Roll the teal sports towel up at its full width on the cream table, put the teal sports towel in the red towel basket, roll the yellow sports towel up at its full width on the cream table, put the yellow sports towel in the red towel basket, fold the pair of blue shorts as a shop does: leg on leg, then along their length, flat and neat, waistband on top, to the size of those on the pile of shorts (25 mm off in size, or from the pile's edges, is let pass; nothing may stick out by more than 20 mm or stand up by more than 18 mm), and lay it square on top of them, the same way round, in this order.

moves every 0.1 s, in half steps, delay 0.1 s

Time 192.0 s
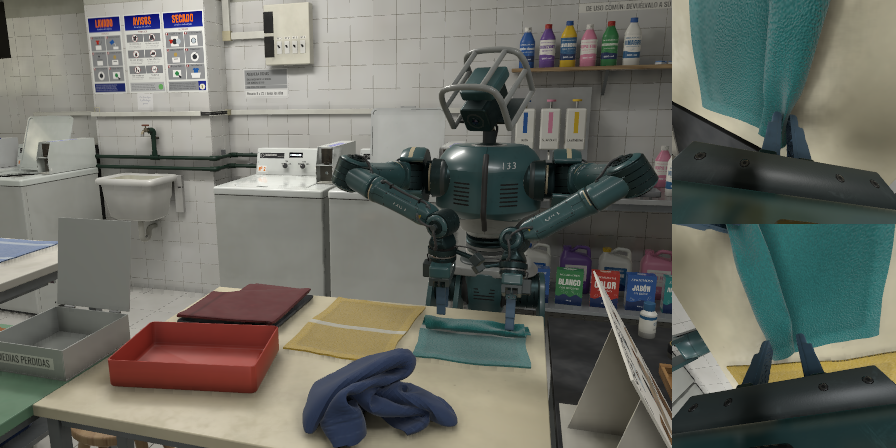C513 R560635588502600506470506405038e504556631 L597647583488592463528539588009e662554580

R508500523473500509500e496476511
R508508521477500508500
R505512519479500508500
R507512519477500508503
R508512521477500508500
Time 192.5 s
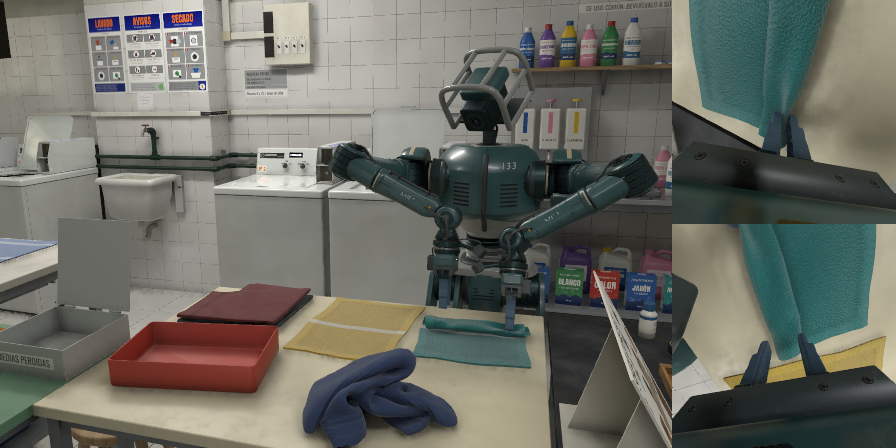C513 R562636594494598479471479407038e503549634 L597647583488592463528539588009e662554580

R507510519479500508500
R504506512487500506500
hold
R500502500500500500500
hold
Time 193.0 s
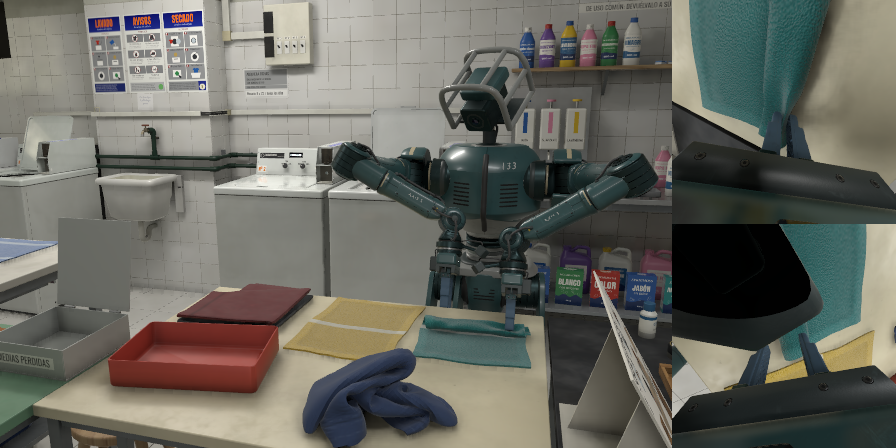C513 R563638597489594467472466410041e505549632 L597647582488592463528539588009e662554580

hold
hold
R497510496496500501500
R497520492492502503503
R496526490492502503500
R496526490492500503500
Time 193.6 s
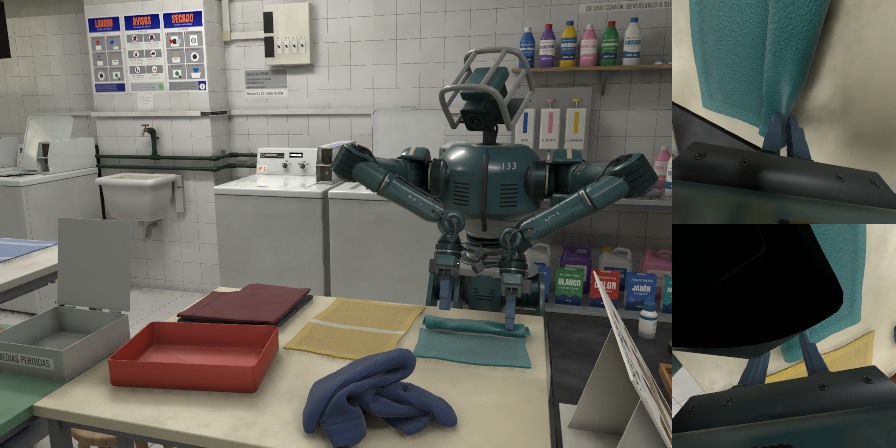C513 R563640597489593465472463411044e505551632 L597647583488592463528539588009e662554580

R497522494
R500520498
R500516498502500500500
R500516498504500499485
R499514496506500499500e502500498
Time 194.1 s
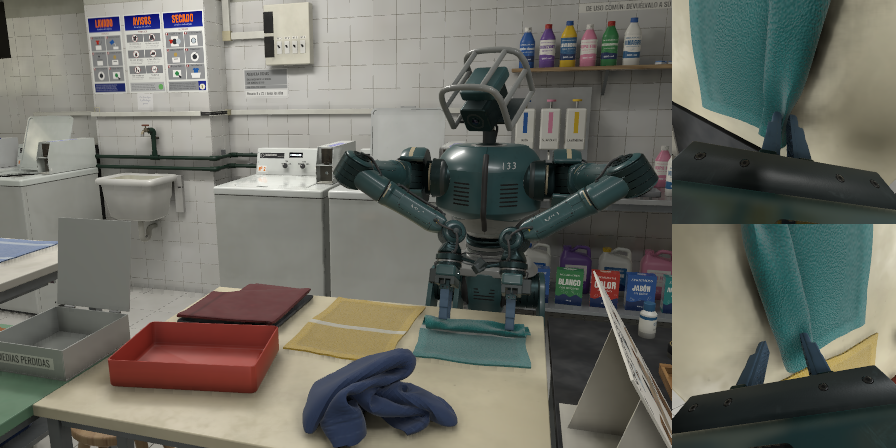C513 R563646595488592463472461412044e506555630 L597647582488592463528539588009e662554580

R499510494506500497475e500498500
R497504494500500500500
R497504496496500501500
hold
hold
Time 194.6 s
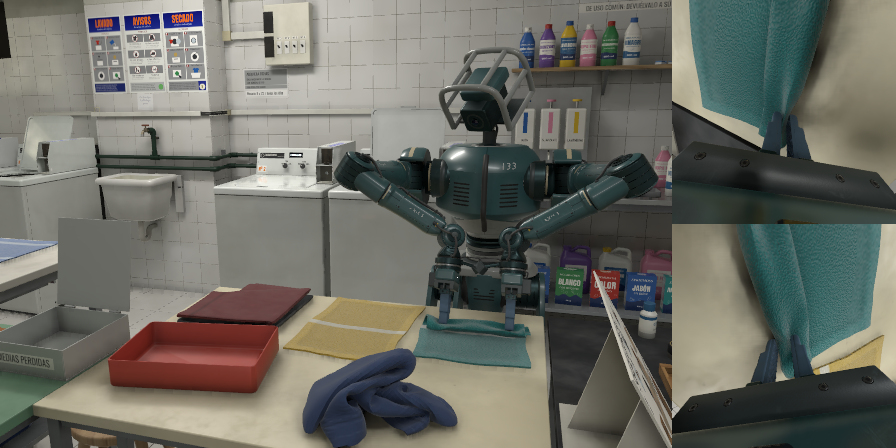C513 R562647594488592464472462412020e506555630 L597647583488592463528539588009e663554580

hold
R500502498500500500490
hold
hold
hold
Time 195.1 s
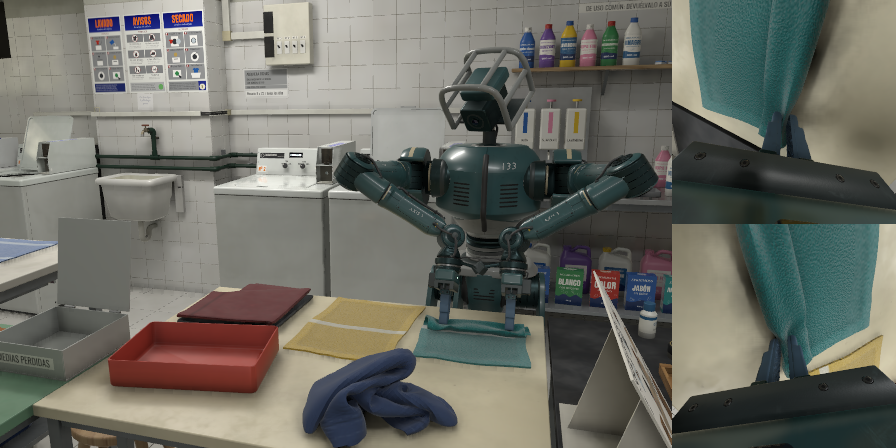C513 R562647594488592463472461412012e506556630 L597647583487592463528539588009e663554580

R500502500500500502494
R500502502500500502494
R500502502500500500495
hold
hold
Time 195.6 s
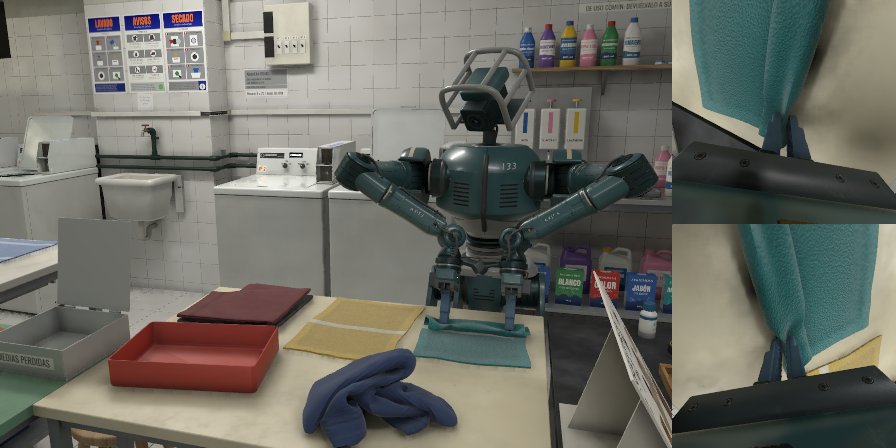C513 R562647594488592463472461412008e507555629 L597647583487592463528539588009e663554580

hold
R500500500506500499500 L502502502504498497500
R501498504510500496500 L505500507507498495500
R506498521510500496500 L510498525511498494500
R513498540510500496500 L515498542512500496500
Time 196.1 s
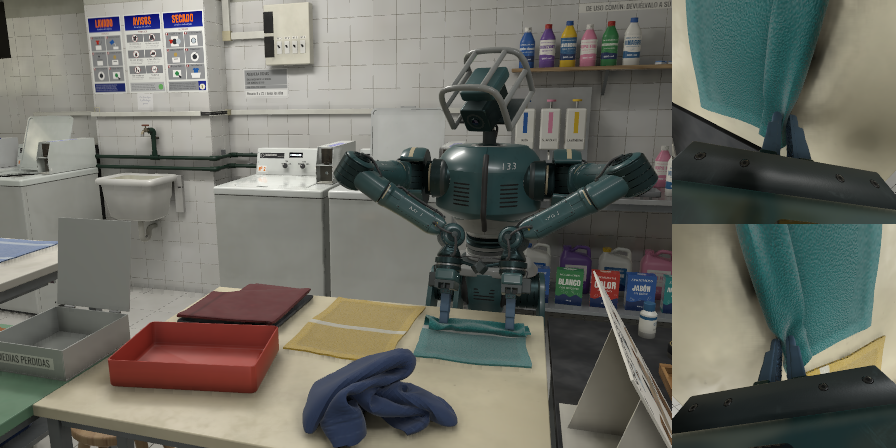C513 R563647596490594467472465411008e506555630 L598646584490594466528535589009e662554581

R516498550510500498500 L519498552510500496500
R516496548512500498500 L518498550512500496500e496494503
R509494529517500495500 L511496531517500493500
R503490506523502492500 L503492508523500492500
R499488494527502489500e489488510 L499488492527500491500
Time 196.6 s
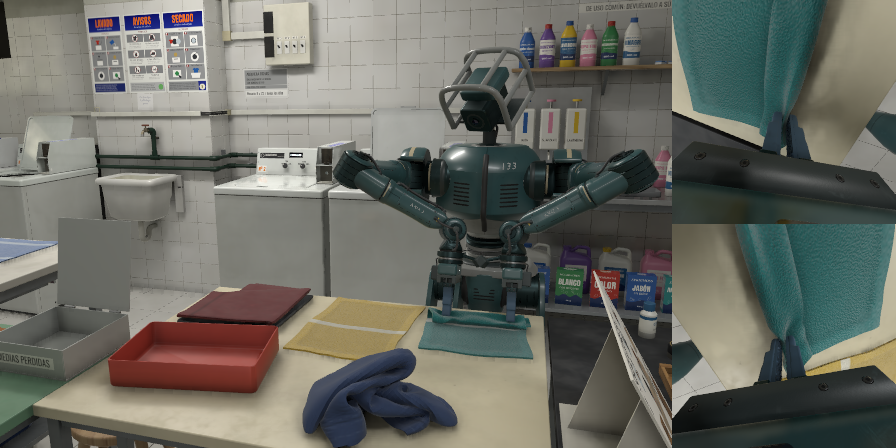C513 R566645605492597477471476407008e506554630 L601645594493597476529525592009e663552581

R499486492527500489500 L499488492527500491500
R497484492527500489500 L499486492527500491500
R497486492527500491500 L499488492527500491500
R496490488525500492500 L496490488527500491500
R496494487525500492500 L496492487527500491500
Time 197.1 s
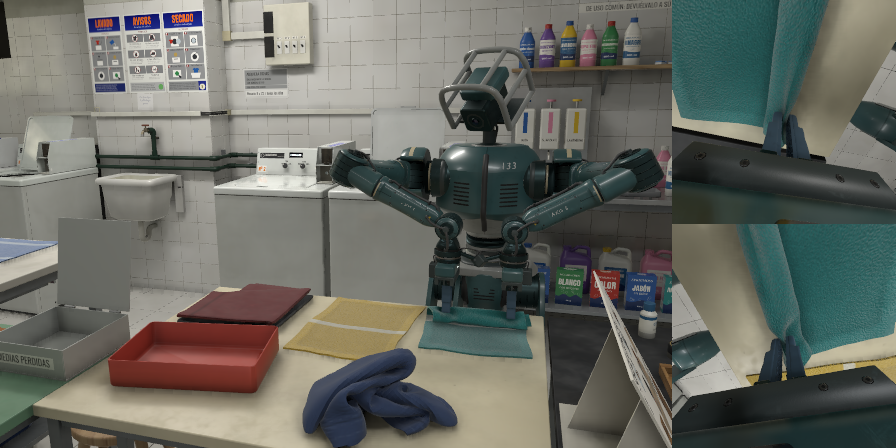C513 R565642603500600501469501405007e503554632 L601642591501600500530500595008e666551581

R495494485527500489500 L495494485525500492500
R493494485527500489500 L495494483525500492500
R493494485525500490500 L495494483527500491500
R493494483525498492500 L495496483527500491500
R495498481525498492500e521518482 L495498483525500492500
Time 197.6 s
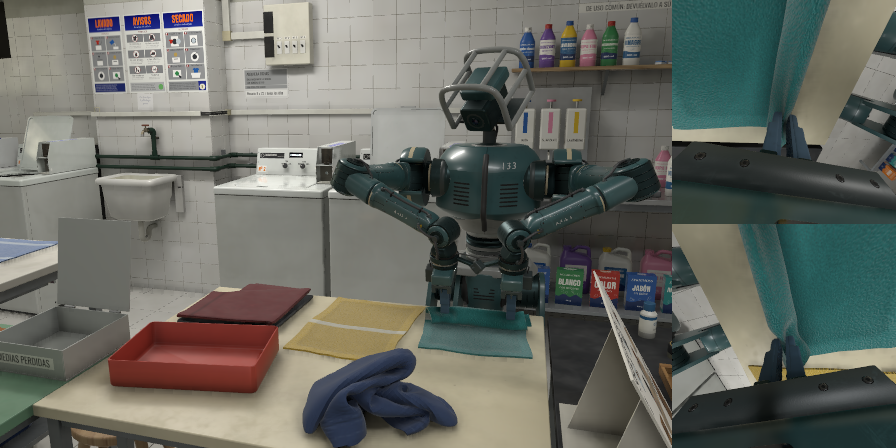C513 R564640599508597524470525408007e504559631 L599640587508597524529475592008e664557580

R495502481525500492500 L495502481523500492500
R493504481523500492500 L494504479523500492500
R490504479523500492500 L494506479523500492500
R490504479521500492500 L494506479523500492500
R492506479521500494500 L496506478523500492500e460528501
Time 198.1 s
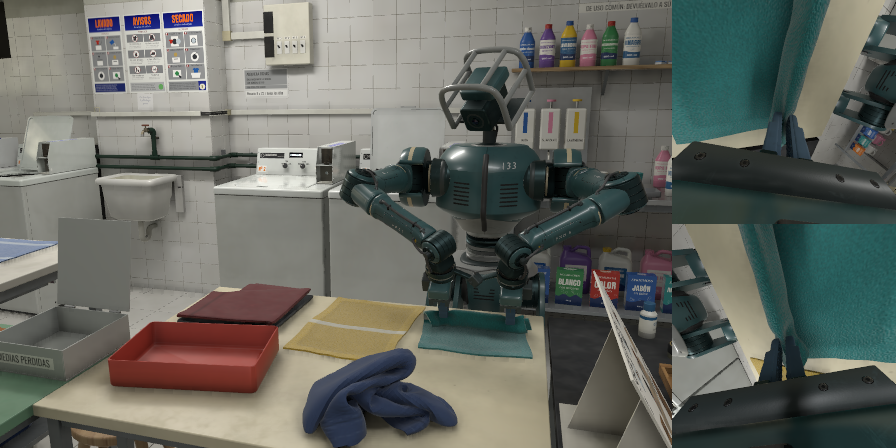C513 R562641593514589544473546416007e509566626 L597641582514589544527454585008e658564579

R492508479521500494500 L496508478521500492500e456524501
R493512481519500495500 L497512480519500493500e456528505
R491514483517500495500 L495514483517500493500e459534507
R493512485517500495500 L495512485515500493500
L499508492509500494500
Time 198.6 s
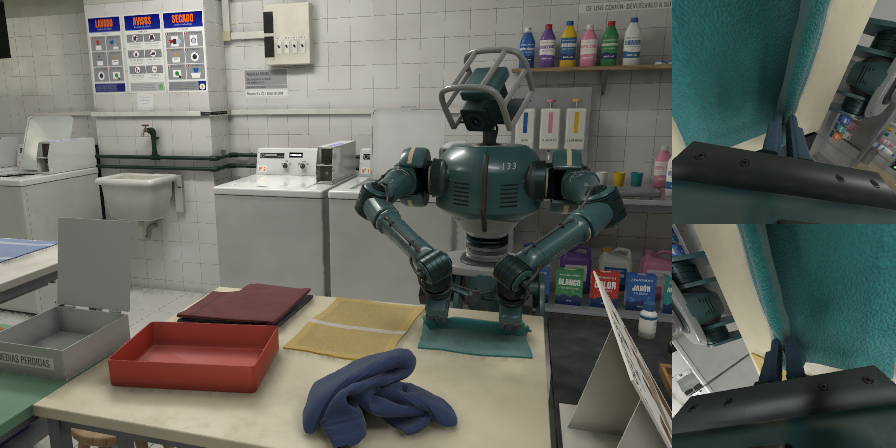C513 R560643588519578559476562425007e519574621 L596643577519579559524438575008e647572580

R498504498 L502504498504500497500
R498500500500500500500
hold
hold
L501498494502500500510
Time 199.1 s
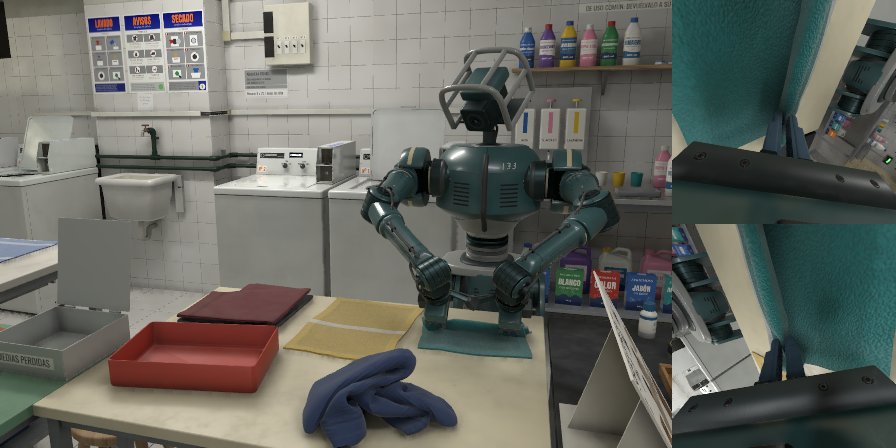C513 R560644587520576562476565428007e523577620 L595644576520577561523436573008e644575581

L498494488
L495494485496500503500
L493494485492500503503
L495492485487500504500
L493490485483500505503
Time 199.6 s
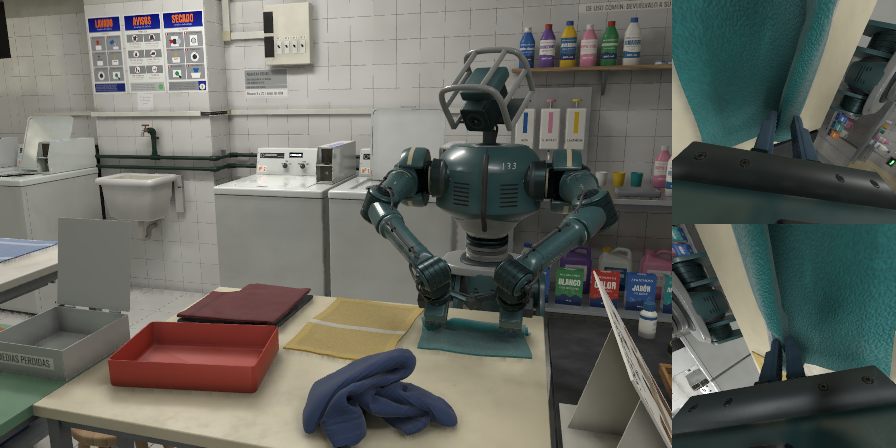C513 R560644588520576562476565427007e522577620 L595642573519579559524438575021e643574581

L493488485481500505500
L495488485481500505505
L496484490477500508500
L500480498471500509505e544450497
L500476502467500511500e542444497
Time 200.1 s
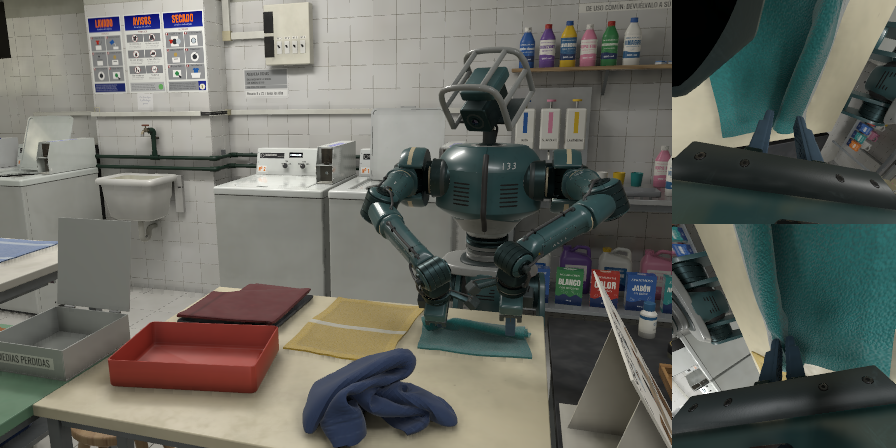C513 R560644587520576562476565427007e522577620 L594639570514589543527455585033e648568580

L501476504467500511500
L504482510469500509500
L505490519469500509503
L506494523469500509500
L508494525469500511500
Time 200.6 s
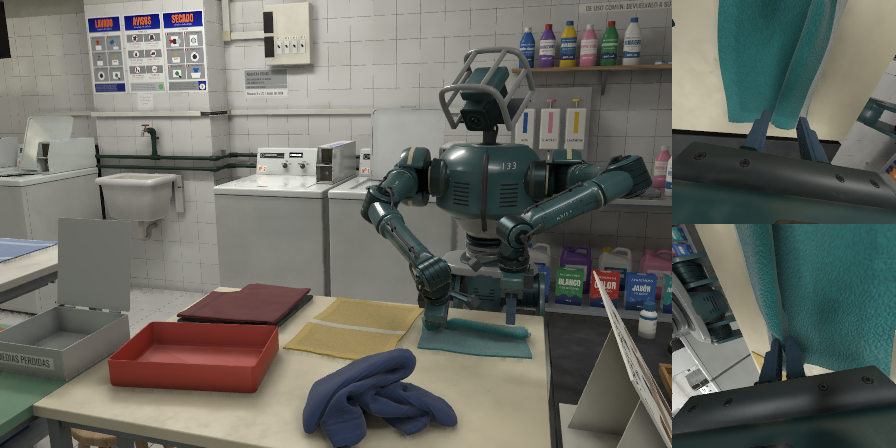C513 R560644587520576562476565427007e523577620 L595634573504599512530487595037e661553581

L508492525469500511500e526458512
L508494525469500509500
L506500523471500509500
L506506523475500508503
L508510523479500506500
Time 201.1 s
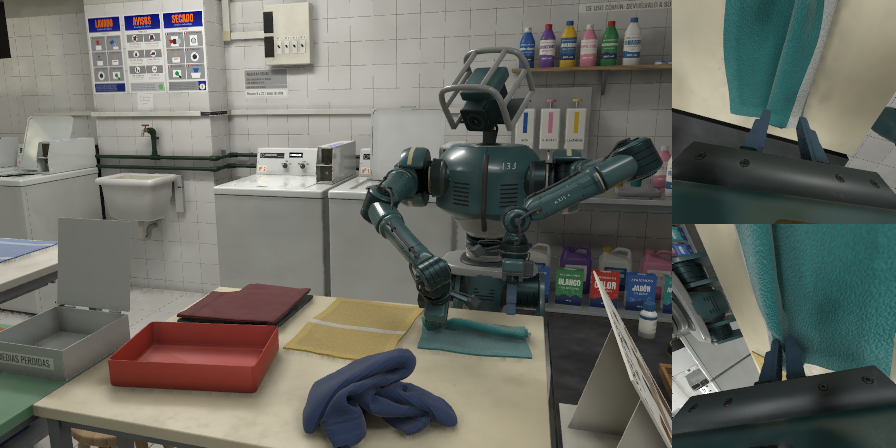C513 R560644588520576562476565427007e523577620 L597634580495599485530516594040e666545583

L506510523479500506500
L506512525477500508500
L506510523479500508500
L504506513487500504500
L501502504
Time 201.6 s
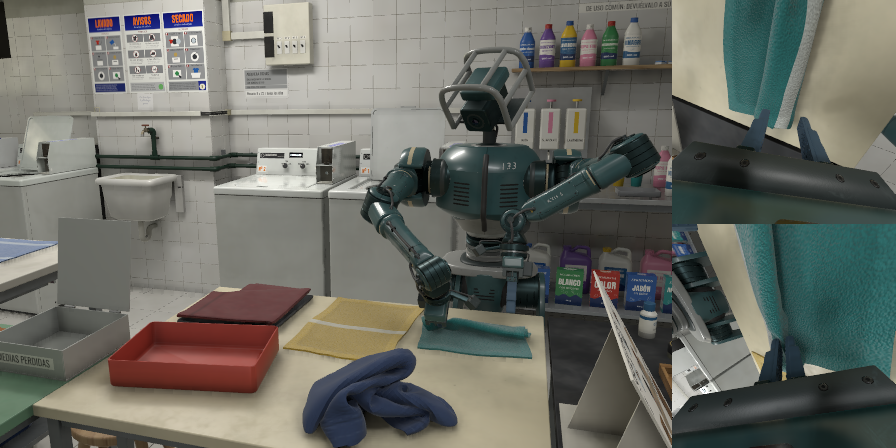C513 R560644588520576562476565427007e523577620 L598636585490594469529533590040e664543583

hold
hold
L495500483512500496492
L490502465523500492484
L487502458527500491500
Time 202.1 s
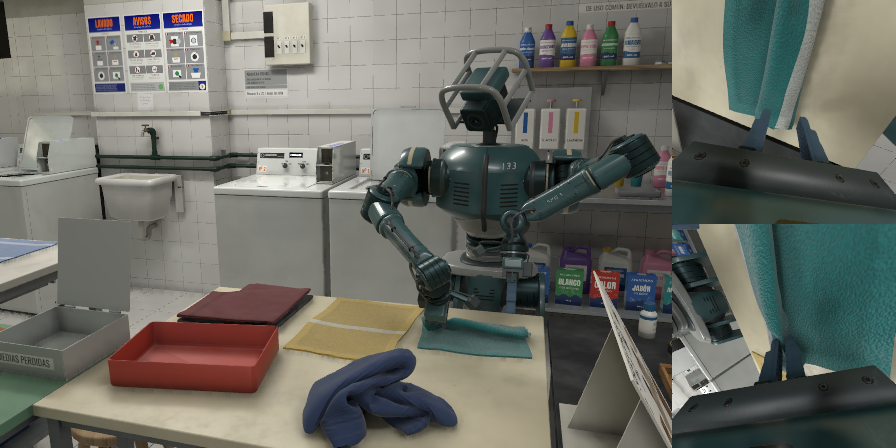C513 R560644588520576562476565427007e522577620 L598636583492596472529529591033e664543583

L487500458527500491487e495512495
L487500460527500491500e489518494
L487500460527500491495e487524492
L488512463527500493500e480538489
L490522465523500494497e476538490
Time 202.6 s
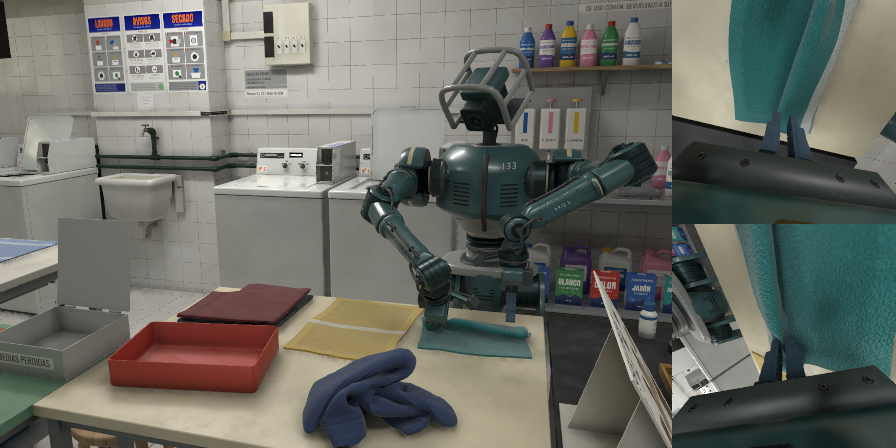C513 R560644587519576562476565427007e523577620 L594637572499600497530503595011e662548582

L490530467521500492500
L491530469521502492500
L495526481513500496500
L499522492
L500518500
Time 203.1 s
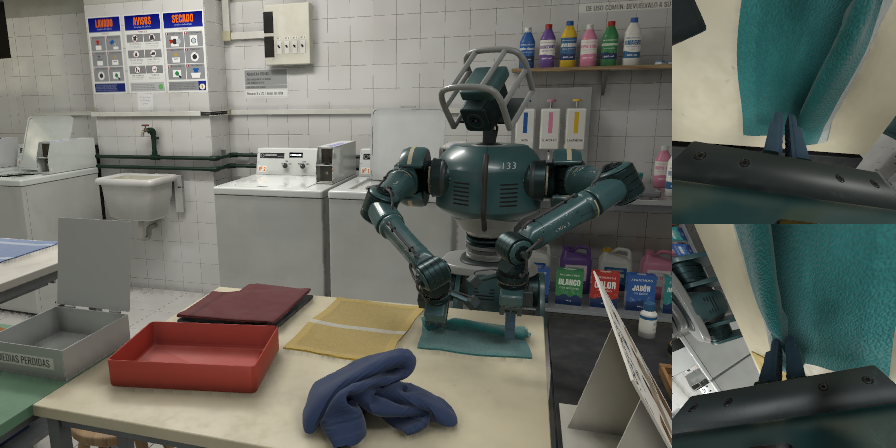C513 R560644587520576562476565427007e523577620 L592644565504599514530485594006e655559580

L500518500
L500520498
L500518498
L500512500
hold
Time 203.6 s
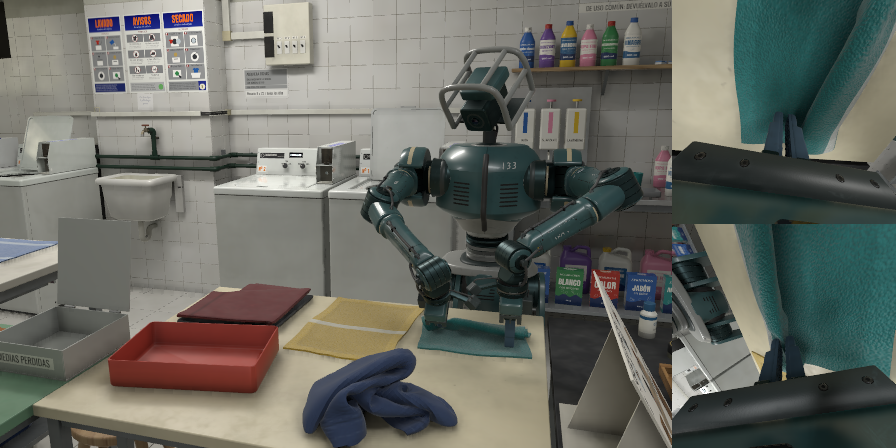C513 R560644587520576562476565427007e523577620 L592648565504599513530486594006e654562579

hold
R500502502 L500502502500500500505
R501502506502498500500 L501502506500502500510
R501500508 L501502508498502500500
R503500508502500498500 L503502506498500500507
R503500506502500498500 L503502508496500503500
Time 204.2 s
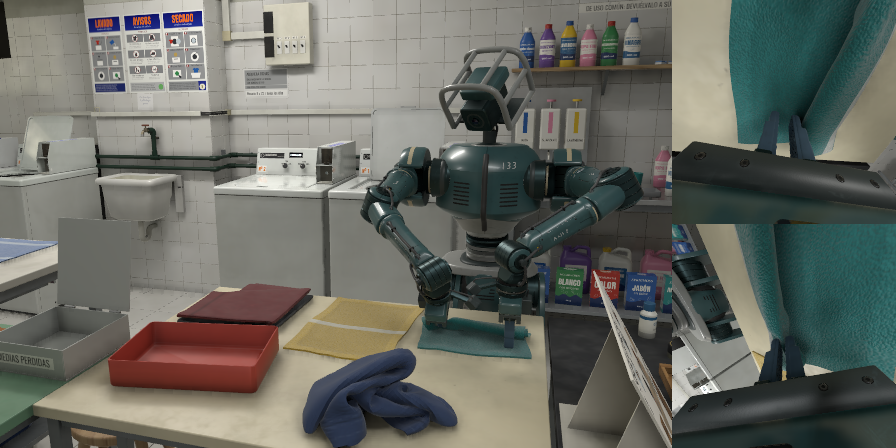C513 R560644589519576562477565428007e522577620 L592648566504599512531487594016e655561579

R503502508504500497500 L503502506496500503506
R504502510 L503502508496500501500
R504502510502500500500 L503502506496500501506
R501502508502500500500 L503502508496500501500
R501502506504500499500 L503502506498500500506
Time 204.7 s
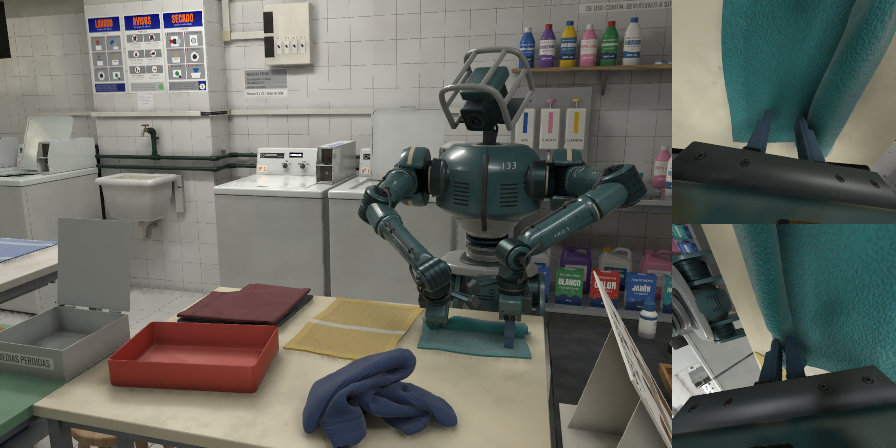C513 R561644591520575564478567429007e521577621 L593648568503600508531491595034e657560580

R501502508 L501502508498500500500
R503502508502500500500 L501502506
hold
hold
hold
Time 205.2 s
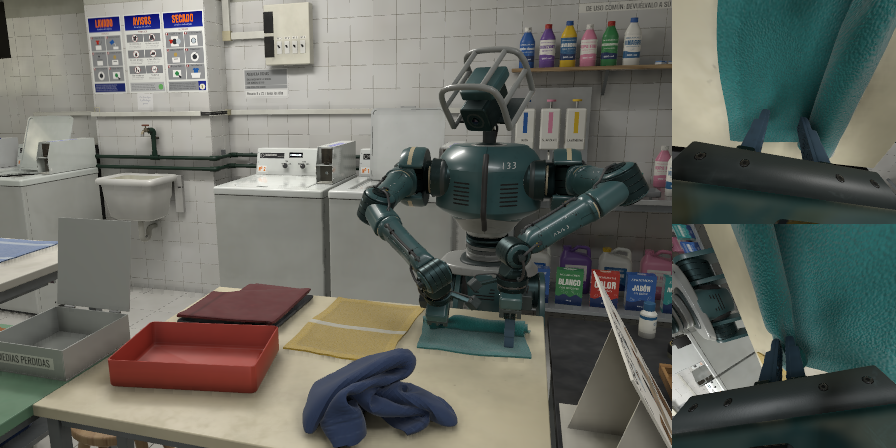C513 R562644592520573565478568430007e520578621 L593648570502600507531493595040e658559580

hold
L499494492498500500500
L495484485496498503500e498484502
L496470488492498503500
L500460500490500504500
L501456508488500504500
L502458510488500504500
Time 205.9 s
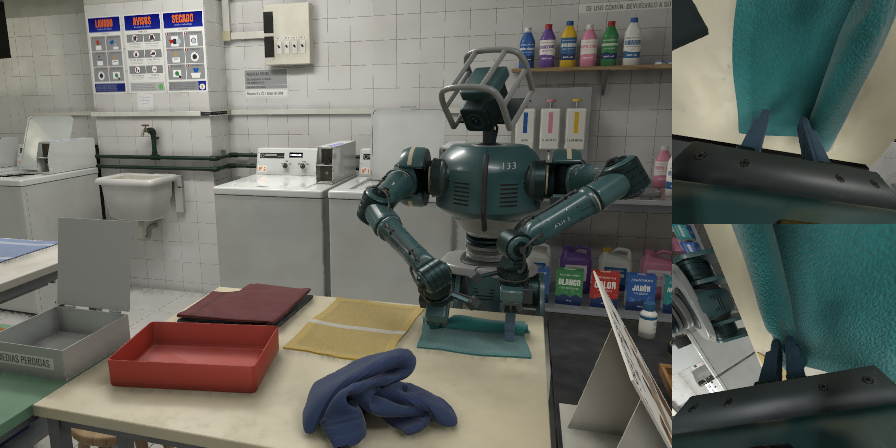C513 R562644592520573565478568430007e520578621 L593642568500600501530499595040e660553581

L505468517487500504500
L509482529485500505500
L512490535485500505500
L510490535487500504503e506472509
L510490533487500504500e504472510
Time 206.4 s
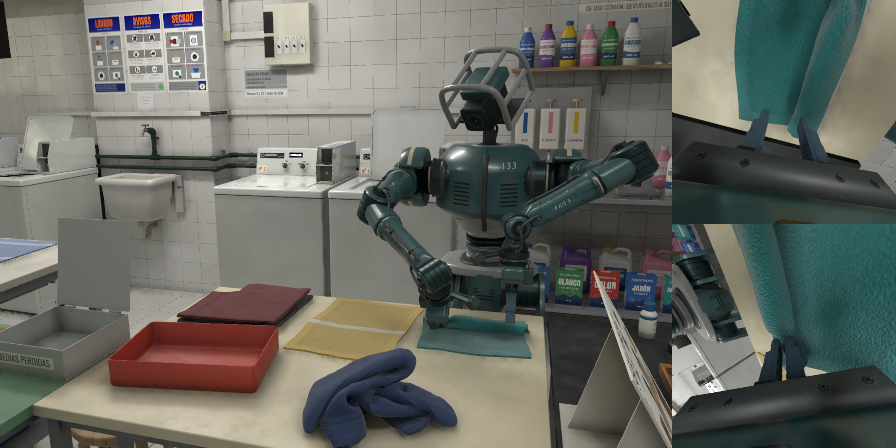C513 R562644592520573565478568430007e520578621 L595636574496599489530511595040e663546582

L510492535485500505500e502474510
L512502537481500505500e499482506
L512510538479500506500e498498500
L513514540479500506500
L510514539479500508500
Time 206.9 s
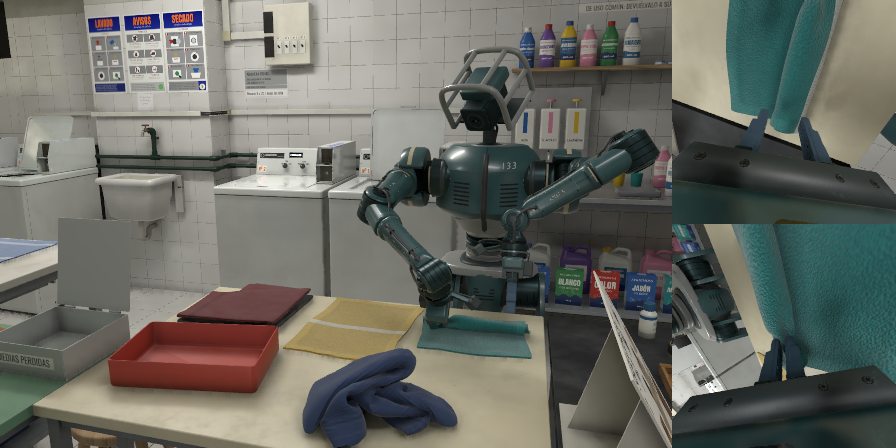C513 R562644592520573565478568430007e520578621 L598636584491596472529530591043e663542584

L506508523
hold
L500500500
L500500500500500500500
hold
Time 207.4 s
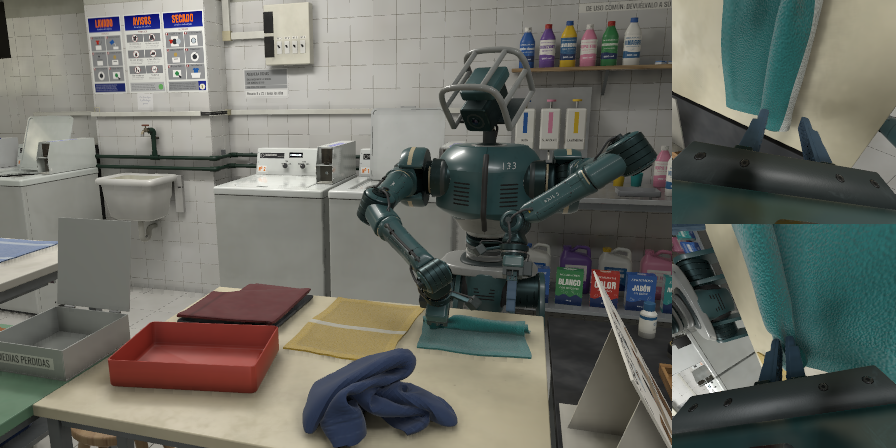C513 R562644592520573565478568430007e520578621 L599637588488593465528537589043e662542584

hold
L500512498496500501503
L499522496494500501500
L499526494492500501500
L499526494494500501500e492530491
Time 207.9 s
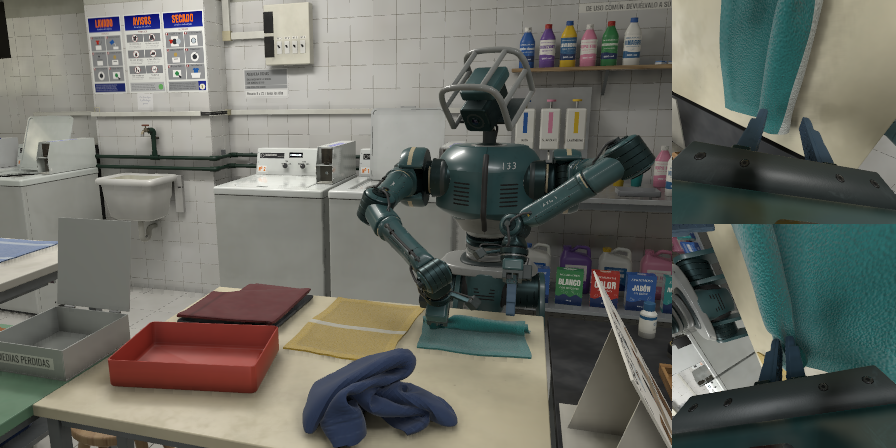C513 R562644592520573565478568430007e520578621 L599641587488591461528541587046e660545583

L500522498e497528492
L500518498e499522494
L500516500e499520496
L500516500502498500485e503524495
L499514496506500497500e506518497
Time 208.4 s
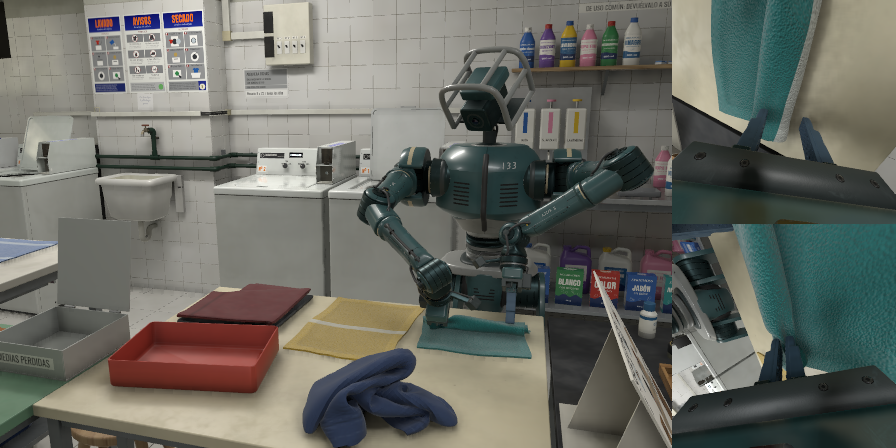C513 R562644592520573565478568430007e520578621 L599646587488591461527541587046e660552581

L499510492508500497474e508506497
L499508494502500500500e504504497
L500506498496500503500e500506498
hold
L500506500
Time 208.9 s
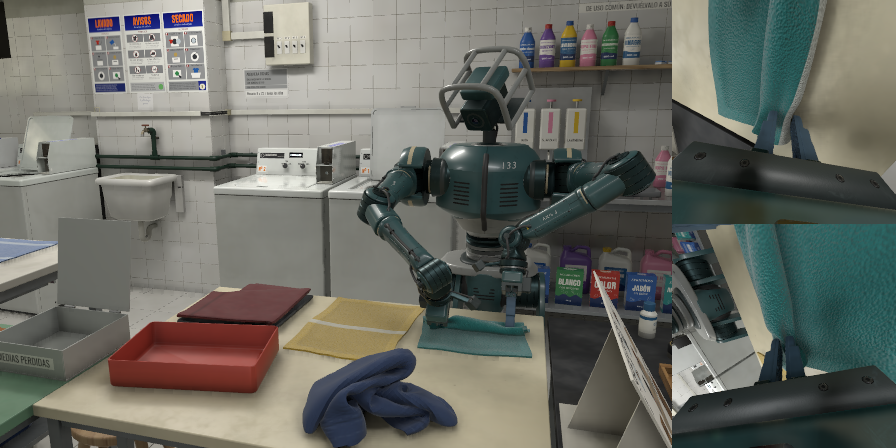C513 R562644592520573565478568430007e520578621 L599647586487591461528541587020e661553581

hold
L500506502502500500490
L502504502
hold
L502504502500498498496
L502506502500498498493
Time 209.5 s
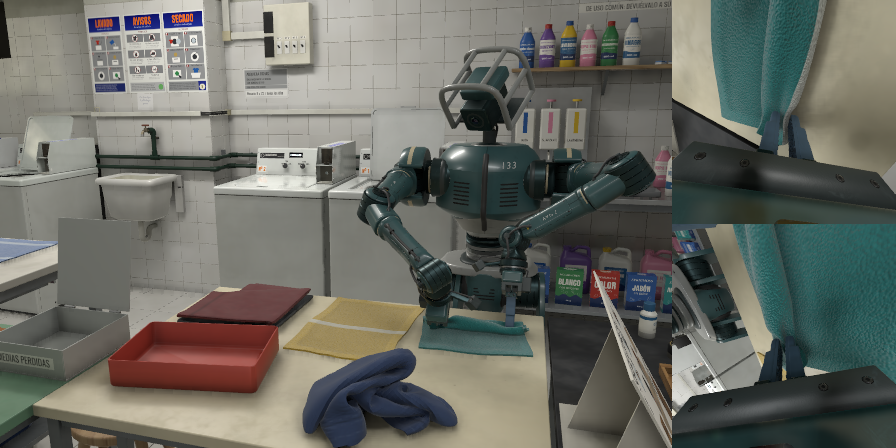C513 R562644592520573565478568430007e520578621 L598646586487591461528541587013e661553581

L502506502502500500494
L502506502502500500495
L502506502502500500495
L502506502502500498495
hold
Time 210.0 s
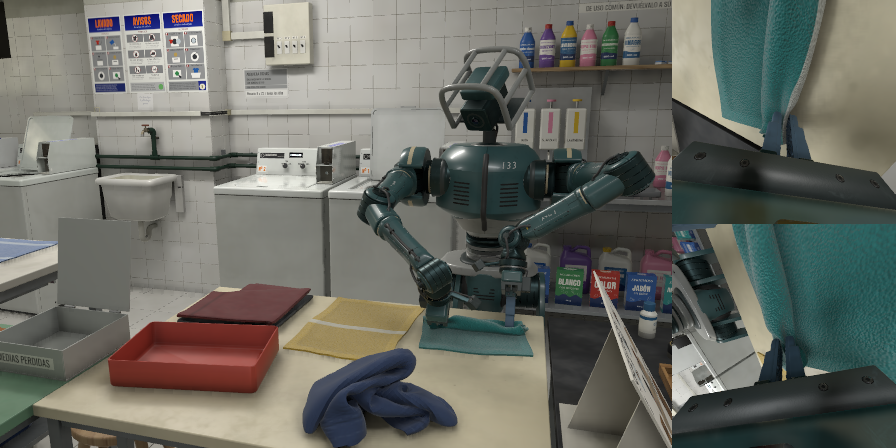C513 R562644592520573565478568430007e520578621 L598646586487591460528542587009e661553581

hold
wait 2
R500498498502500500505
R499496494502500500511
R498496488498500500500
R495494485492500501503
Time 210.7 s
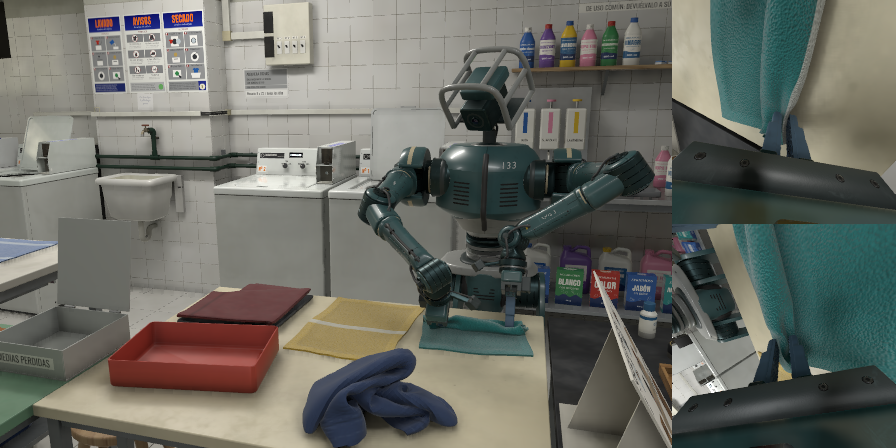C513 R561644591521573565478568431018e521578621 L598646586488591460528541587009e660553581

R495492483487500504500
R495490485483500505503
R495490485483500507500e485470505
R495488485481500507503e485464505
R498486490479500508500
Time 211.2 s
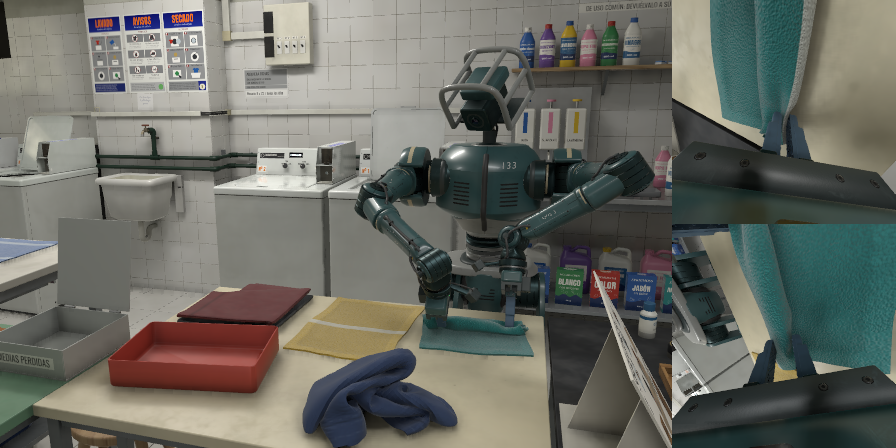C513 R560642588518581556476559423024e519573622 L598646586488591460528541587009e660553581

R498484498477500508504
R500486502475500508500
R500484500475500508503
R502484500475500508500
R500486502475500508500
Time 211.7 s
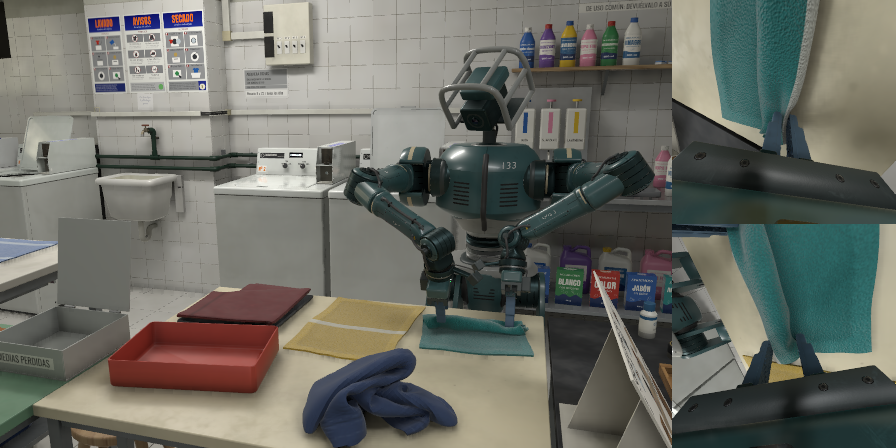C513 R560638587512592538472539412034e511564625 L598646586488591460528541587009e660553581

R504490510471500511500
R505492519469500511503
R508494523469500511500e483454521
R508494523469500511500e487456520
R510494523469500511500e491462518
